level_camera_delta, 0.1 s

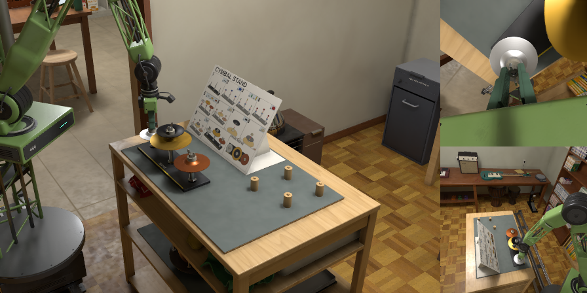R -257 939 1762, 0 100 0, 11 0 -99, 18. Base. Camera 1805, 0 50 87, 100 0 0

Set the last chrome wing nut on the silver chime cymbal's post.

R499501500501541500492 B500500500
